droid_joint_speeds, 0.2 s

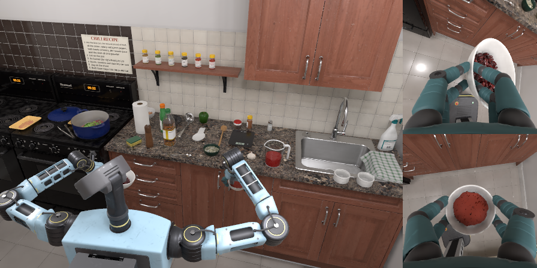R joints 96 79 -70 116 -97 97 -41, 471 -368 280, 41 -11 -91, -25 -97 0, 70, tips 19 -41 131, 19 45 131, -19 44 131, -19 -42 131. L joints 82 78 -74 114 -96 63 -42, 539 292 200, 54 -24 -80, 9 -94 34, 0, tips 18 8 130, 19 -5 129, -19 -8 129, -19 6 130. Torso joints 766. Base. Camera -596 -357 1161, 85 12 -51, 14 -99 0

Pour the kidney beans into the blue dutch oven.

[0.00, -0.01, 0.00, 0.00, 0.00, 0.00, 0.00, 0.51, 0.000, 0.000, 0.000, 0.000, 0.000, 0.000, 0.000, 0.000, 0.000, 0.000, 0.000, 0.000, 0.00, 0.00, 0.00, -0.01, 0.00, 0.00, -0.01, 1.00, 0.000, 0.000, 0.000, 0.000, 0.000, 0.000, 0.000, 0.000, 0.000, 0.000, 0.000, 0.000, 0.000, 0.001, 0.199, 0.00]
